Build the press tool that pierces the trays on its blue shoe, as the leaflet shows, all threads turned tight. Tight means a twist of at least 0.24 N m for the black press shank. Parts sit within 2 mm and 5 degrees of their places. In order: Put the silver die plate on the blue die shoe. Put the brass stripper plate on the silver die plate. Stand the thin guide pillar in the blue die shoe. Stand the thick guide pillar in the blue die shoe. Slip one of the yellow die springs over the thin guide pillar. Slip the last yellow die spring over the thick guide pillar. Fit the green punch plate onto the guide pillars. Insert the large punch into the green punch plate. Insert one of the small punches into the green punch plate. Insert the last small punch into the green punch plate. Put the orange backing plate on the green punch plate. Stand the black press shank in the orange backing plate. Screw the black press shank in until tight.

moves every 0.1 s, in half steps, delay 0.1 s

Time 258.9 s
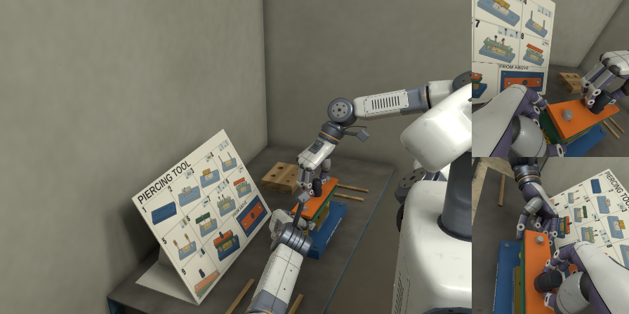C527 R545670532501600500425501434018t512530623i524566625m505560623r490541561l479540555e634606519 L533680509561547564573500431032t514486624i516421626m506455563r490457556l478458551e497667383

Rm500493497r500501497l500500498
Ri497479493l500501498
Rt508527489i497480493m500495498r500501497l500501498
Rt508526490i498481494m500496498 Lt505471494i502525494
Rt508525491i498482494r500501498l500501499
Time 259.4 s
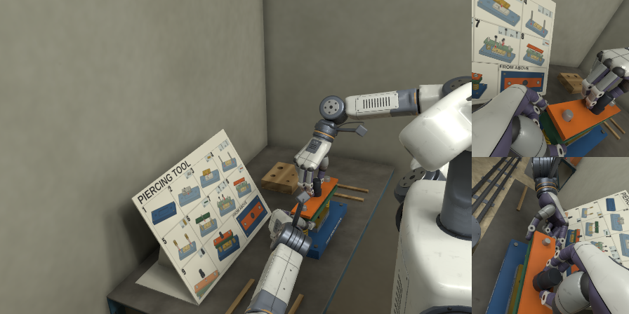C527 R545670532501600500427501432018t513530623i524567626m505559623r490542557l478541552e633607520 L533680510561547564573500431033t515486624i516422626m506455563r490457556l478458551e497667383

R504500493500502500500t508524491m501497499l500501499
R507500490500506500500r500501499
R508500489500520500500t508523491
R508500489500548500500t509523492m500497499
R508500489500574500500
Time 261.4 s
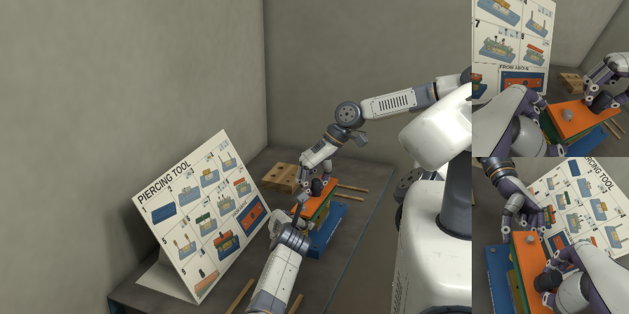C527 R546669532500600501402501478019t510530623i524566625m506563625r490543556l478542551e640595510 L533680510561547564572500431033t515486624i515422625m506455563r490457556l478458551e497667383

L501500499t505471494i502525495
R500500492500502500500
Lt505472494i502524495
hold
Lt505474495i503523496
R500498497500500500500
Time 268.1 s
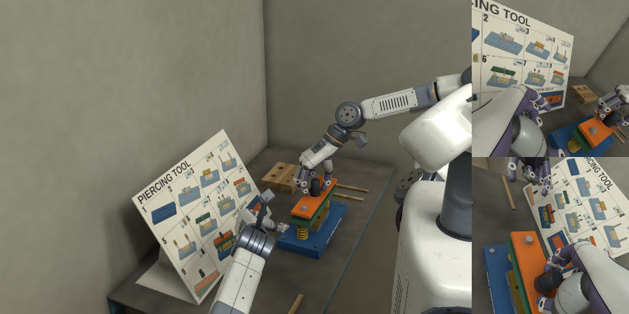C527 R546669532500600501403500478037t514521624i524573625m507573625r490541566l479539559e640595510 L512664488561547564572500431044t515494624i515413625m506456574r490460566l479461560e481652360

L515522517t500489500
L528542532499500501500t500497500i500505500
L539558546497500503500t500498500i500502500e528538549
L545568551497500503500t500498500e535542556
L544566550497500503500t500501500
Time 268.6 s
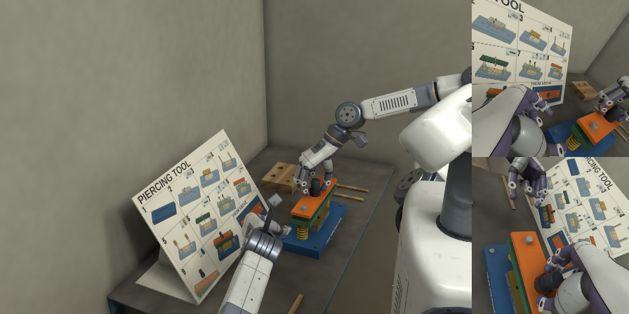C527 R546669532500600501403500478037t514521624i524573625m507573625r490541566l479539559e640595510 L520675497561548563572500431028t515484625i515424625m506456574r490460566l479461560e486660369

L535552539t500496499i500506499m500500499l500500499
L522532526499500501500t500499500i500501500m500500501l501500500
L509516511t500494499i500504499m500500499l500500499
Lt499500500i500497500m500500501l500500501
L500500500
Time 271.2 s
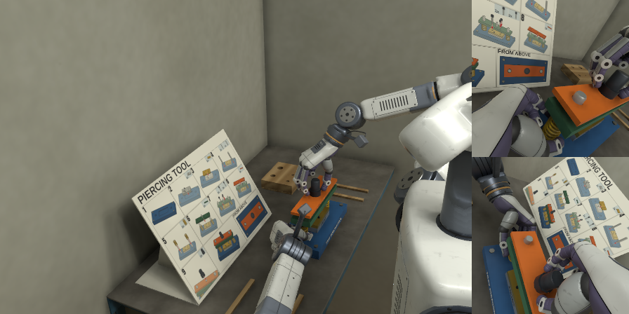C527 R546669532500600501403500478037t514521624i524573625m507573625r490541566l479539559e640595510 L534691512560550563572500431017t515476624i515430625m506457575r490460566l479461560e500671385

Lt500497500i500504500
Lt500497500i500504500
Lt500496500i500499500
Lt501494498i501507498m500500499r500500499l500500499
Lt501485496i502516496m500500497r500500497l500500497
Lt502479493i503523492
Li503521493m500500497r500500497l501500497
L500500500t502478494i503521493m500500497r500500497l501499497
Lm500500497
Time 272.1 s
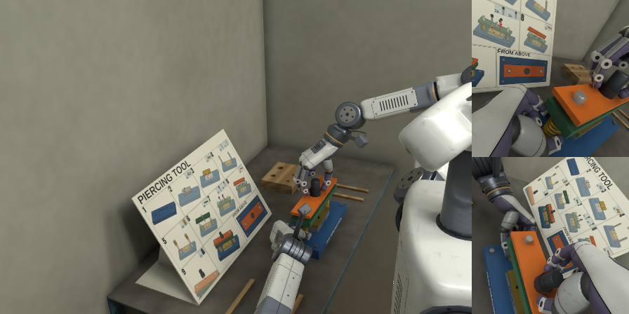C527 R546669532500600501403500478037t514521624i524573625m507573625r490541566l479539559e640595510 L534691512560550562572500431012t515473624i515434625m506457571r490460562l479461556e500671385

Li504521493m500500497r500500497l500500498
Lm500500497r500499497l500500498
hold
Lt502479493m500500497r500499498l500499498
hold
L501500499m500500497r500499498l500499498
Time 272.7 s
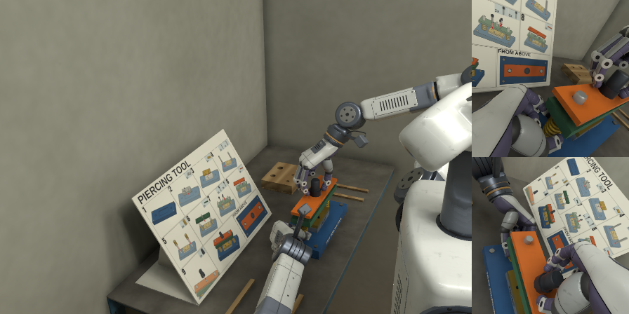C527 R546669532500600501403500478037t514521624i524573625m507573625r490541566l479539559e640595510 L534691512560550562572500431012t515472624i516434625m506456565r490459558l479460552e500671385

hold
L504500498
Lm500498499r499499499l500499500
hold
hold
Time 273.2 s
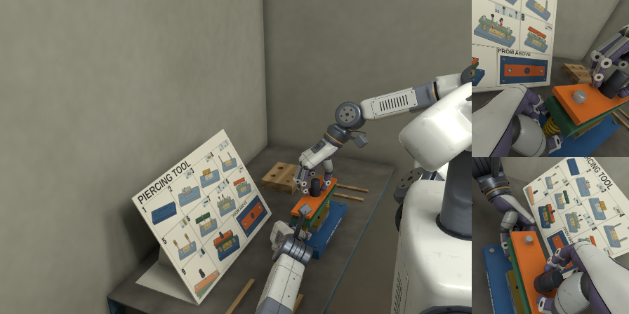C527 R546669532500600501403500478037t514521624i524573625m507573625r490541566l479539559e640595510 L534691511560550563572500431013t515471624i516433625m506455563r490458556l478458551e501672385

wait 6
L503500497
hold
L504500498t503481494r500499500
hold
hold
L506498497
hold
hold
hold
hold
L501498501t501490497i501512497
L499498501t500499500i500500501
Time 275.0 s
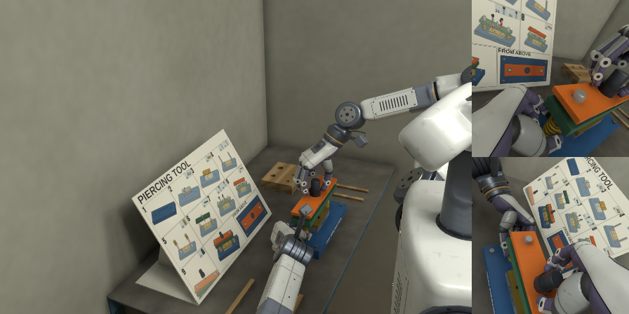C527 R546669532500600501403500478037t514521624i524573625m507573625r490541566l479539559e640595510 L534691511560550563572500431014t516472624i516433625m506455563r490457556l478458551e501672384

Lt500502500i500498500
L499500501t500503500i500496500
Lt500508500i500492499m500501503r500501502l500501501
Lt500509500m500501506r500500504l501502505
L493496493t500506500i499496500r500501504l500501503
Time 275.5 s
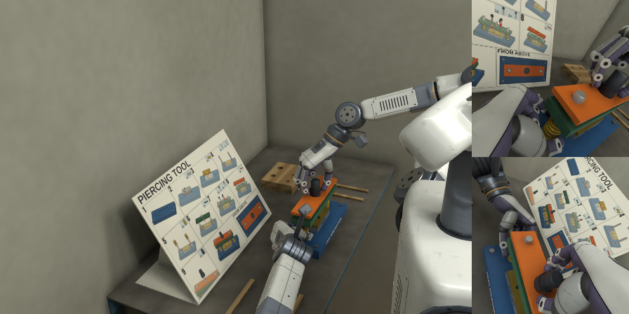C527 R546669532500600501403500478037t514521624i524573625m507573625r490541566l479539559e640595510 L534691512560550562572500431026t515481624i516424625m506456567r490457559l478460554e501672385

L486490486t500502500i499500500m500500506l501502503
L478484479m500500505r500503504l501502503
L475480476m500501505r500502504
L474478475r500501504l500500502
L473478474l500500501
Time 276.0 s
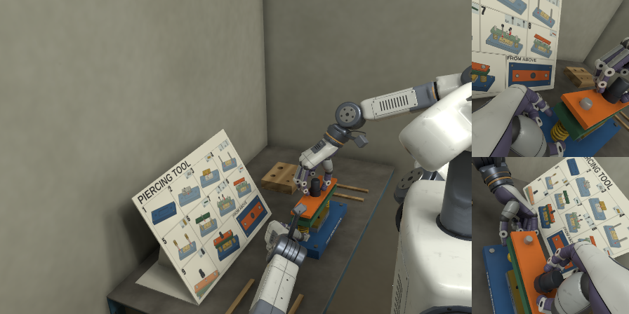C527 R546669532500600501403500478037t514521624i524573625m507573625r490541566l479539559e640595510 L529687507560550563572500431026t515482624i515425625m506457574r490460564l479462558e496669380

L467474468r500500502l500500501e467472468
L461470460l500500501e462466461
L455462454
L455462451l501499501
L464468463
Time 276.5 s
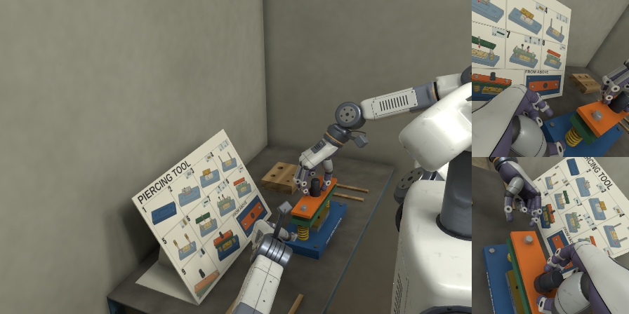C527 R546669532500600501403500478037t514521624i524573625m507573625r490541566l479539559e640595510 L518678495560550563572500431026t515482624i515425625m506457574r490460566l479461559e487661369

L478480476
L490490490
hold
hold
hold
R501490496500502500500t501498500i500502500m500502500
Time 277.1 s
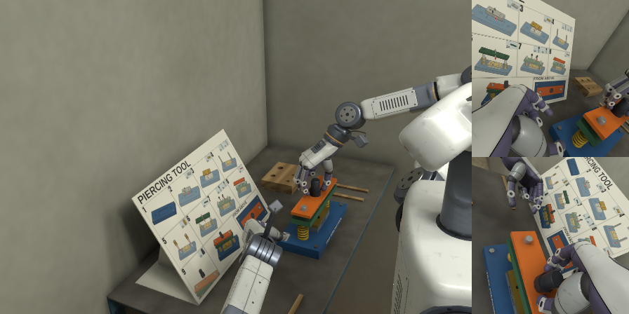C527 R546669532500600501403500478037t514521624i524573625m507573625r490541566l479539559e640595510 L516676493560550563572500431026t515482624i515425625m506457574r490460566l479461560e485659366

R501480493499504499500
R501460493i500501500
R501450496
R500454500
R500470500
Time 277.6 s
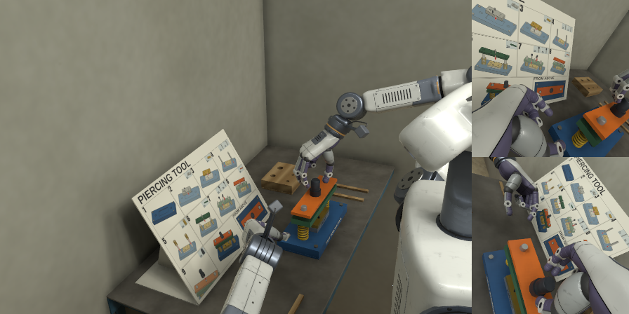C527 R546660530501600501402501480040t515519624i524574625m507575625r490541566l479539559e641593507 L516676493560550563572500431026t515482624i515425625m506457574r490460566l479461560e485659366

R500486500
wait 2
R500500500
hold
Rt500499500i500502500m500499500
Rt500493502i499509502m499491497
Rt500482501i496520501m498478480
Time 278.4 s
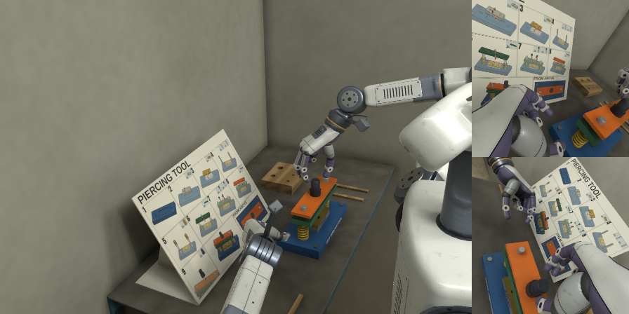C527 R546658531501600501402501479041t515519624i524575626m507574625r490541566l479539559e642592506 L516676493560550563572500431026t515482624i515425625m506457574r490460566l479461560e485659366

Rt500475500i495523500m499471460
Rt500476497i494521496m501480456
Ri495512497
Rm501498491
Rm500500496
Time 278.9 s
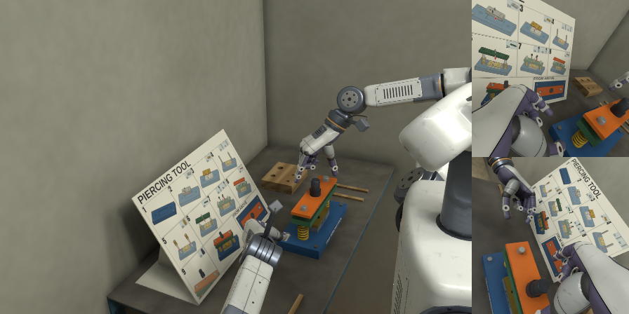C527 R546658531501600501402501479070t515489623i516605624m506543577r490541566l479539559e642592506 L516676493560550563572500431026t515482624i515425625m506457574r490460566l479461560e485659366

hold
R500500503497500500500t500516502i500489502m500501498
R503502508493504499500
R507508518486508497500i500487501
R512512528479514496500t500504500i500496500
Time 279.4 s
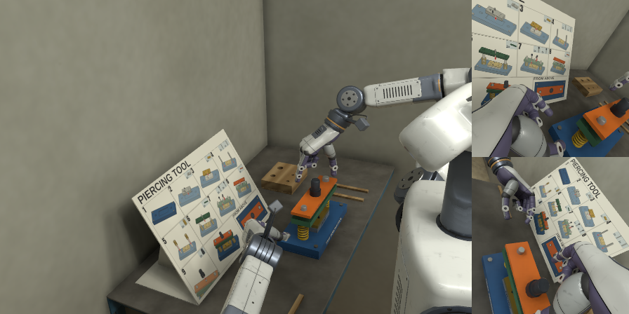C527 R546658531501600497402501481053t515501625i515595626m506544574r490541566l479539559e641593507 L516676493560550563572500431026t515482624i515425625m506457574r490460566l479461560e485659366

R515514536473516496500t500502500i500497500e496530521
R518516539467518496500t500503500e496538524
R519516541466520498500t500510500i500491500m500500498r500500499l500501499e496540524
R521518542466520498500t500502500i500498500m500500499r499500500l500501500e493540524
R521518542467520499500t500510500i500490500m500500498r500500498l500500499e495544523
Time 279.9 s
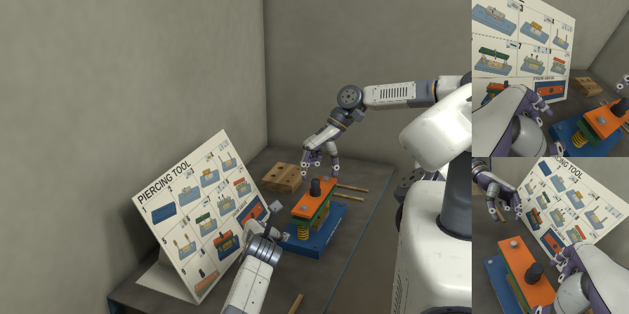C527 R551663541501595468400500498040t515510625i515586626m506544573r490541565l479539559e640602513 L516676493560550563572500431026t515482624i515425625m506457574r490460566l479461560e485659366

R519518541467520499500t500494500i500504500m500500501r500500501l500500501e498550520
R519518541468520502500e498552520
R521518539468518502500e495546517
R522518541466518504500e493544516
R522520541468520505500e493548516
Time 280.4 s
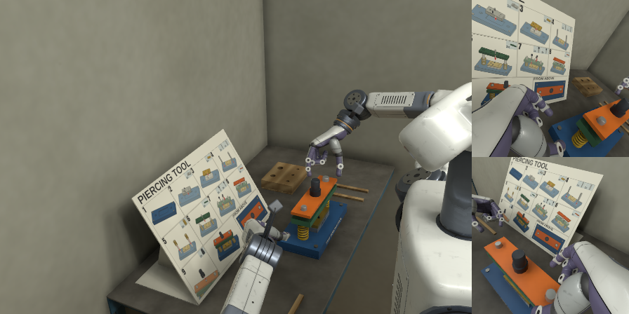C527 R556667550491581442401500515047t515504625i515589626m506544574r490541566l478539560e639615518 L516676493560550563572500431026t515482624i515425625m506457574r490460566l479461560e485659366

R522520541469520506500e495544511
R522520538469520506500e492540511
R522520538468520508500e490546513
R521520539468518511500e486542512
R518524528471518511500e492542509
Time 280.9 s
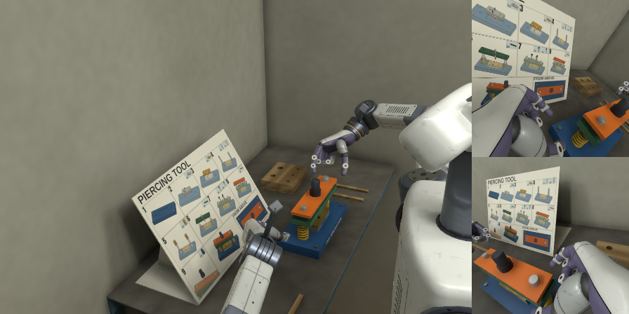C527 R561671560474560424405500532048t515504625i515590626m506544574r490541566l478539560e636626521 L516676493560550563572500431026t515482624i515425625m506457574r490460566l479461560e485658366

R512530511475516509500e501544499
R500530489482512507500e515544487
R488528469490506504500e521540484
R484526459e522534483
R485522464e522532480
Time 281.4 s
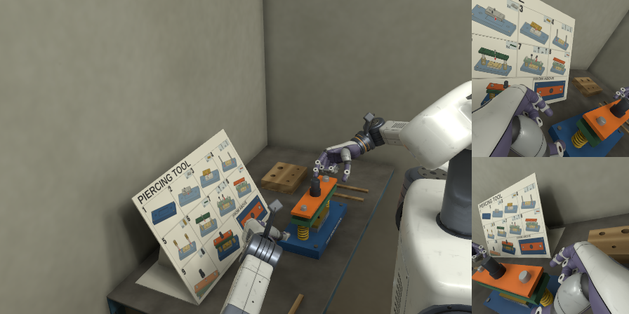C527 R561677557464547419409500540048t515504625i515590626m506544574r490541566l478539560e640637519 L516676493560550562572500431026t515482624i515425625m506457574r490460566l479461560e485659366

R490512476e515524484
R496508490e504508496
Re500502500
hold
R500498500
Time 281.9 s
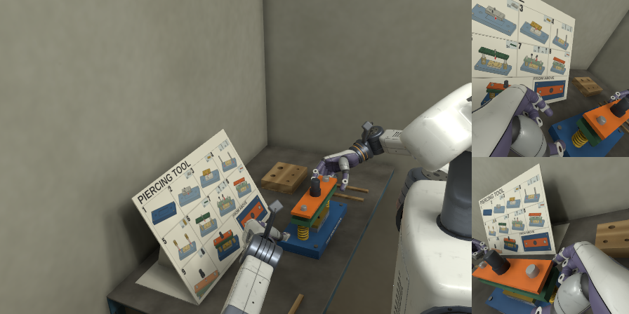C527 R559680553464547419409500540048t515504625i515590626m506544574r490541566l478539560e641640517 L516676493560550563572500431026t515482624i515425625m506457574r490460566l479461560e485659366

Rt500504500i500496500
Rt500510500i500490500
hold
Rt500509499i500490499
Rt500498500i500501500
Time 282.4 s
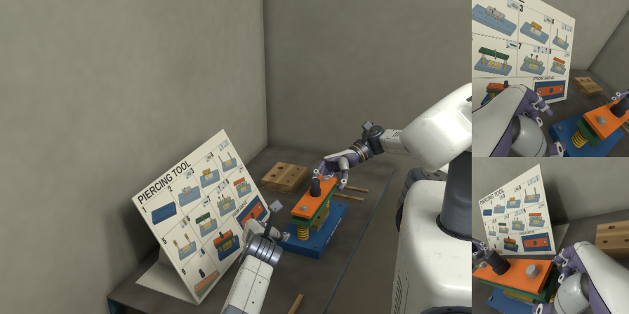C527 R559680553464547419409500540034t515514625i515582626m506544574r490541566l478539560e641640517 L516676493560550563572500431026t515482624i515425625m506457574r490460566l479461560e485659366

Rt500504499i500494499m500500499r500500499l501500499
Rt501516498i502481498m500500497r500500497l501500497
Rt502529494i503469493
Rt502527494i503469493m500500497r500500497
R501500499t502532491i503465490m500500497r500500497l500500498
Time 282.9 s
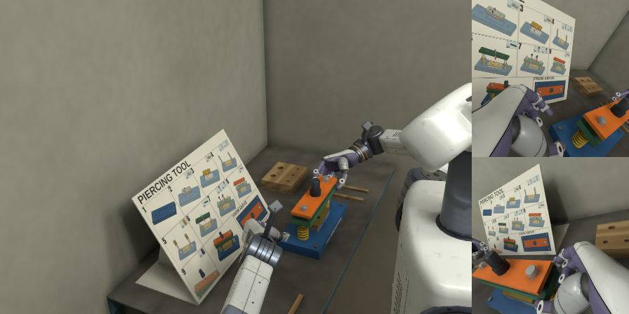C527 R559680553464547419409500540030t516517624i515580625m506544571r490540563l479539557e641640517 L516676493560550563572500431026t515482624i515425625m506457574r490460566l479461560e485659366

Rm500500497l500500498
Rt502531492i504466491m500500497r500500497l500501498
Rt503529493i505468492m500500497r500500497l501501498
Rt503526494i505470493m500500497l500501498
Rt502523495i504473494m500500497r500501497l500501498
